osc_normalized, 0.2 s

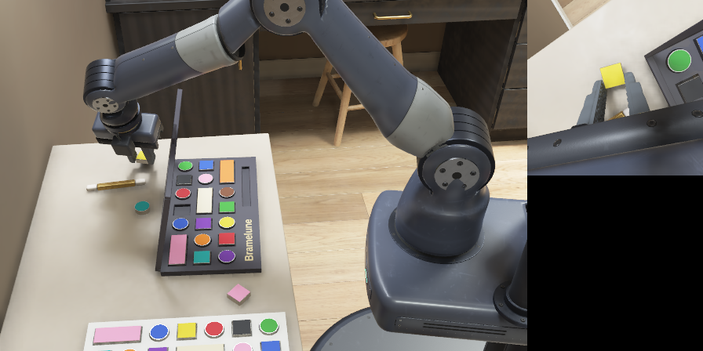R 610 -91 34, -2 -37 -93, -100 5 1, 26. Base. Camera 252 829 781, 10 -76 -64, -99 -13 -1

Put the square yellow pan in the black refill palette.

[-0.005, 0.065, 0.193, -0.001, 0.001, 0.081, 0.61, 0.000, 0.000, 0.000]
